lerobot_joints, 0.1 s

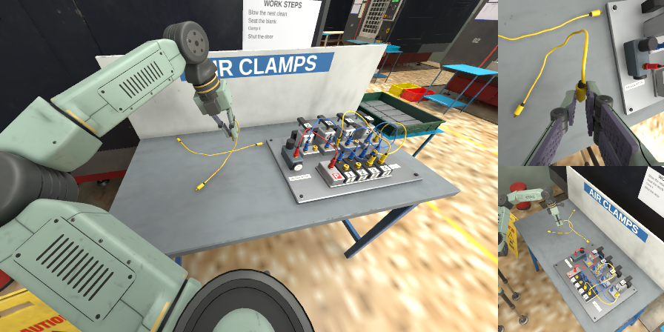R joints -67 111 68 99 57 89 -37, 702 21 203, 14 -30 -94, -11 -95 28, 12. Torso joints 608. Base. Head -4 44. Camera 238 -6 492, 72 -5 -69, -7 -100 0
{"j1.pos": -66.6, "j2.pos": 110.9, "j3.pos": 67.9, "j4.pos": 99.4, "j5.pos": 57.2, "j6.pos": 89.1, "j7.pos": -36.6, "grip.pos": 10, "t1.pos": 608.0, "forward.pos": 0.0, "left.pos": 0.0, "turn_left.pos": 0.0, "pan.pos": -3.9, "tilt.pos": 43.9}

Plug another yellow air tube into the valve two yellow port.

{"j1.pos": -66.6, "j2.pos": 110.0, "j3.pos": 65.6, "j4.pos": 108.1, "j5.pos": 55.4, "j6.pos": 81.5, "j7.pos": -51.3, "grip.pos": 0, "t1.pos": 608.0, "forward.pos": 0.0, "left.pos": 0.1, "turn_left.pos": 0.0, "pan.pos": -4.0, "tilt.pos": 43.9}
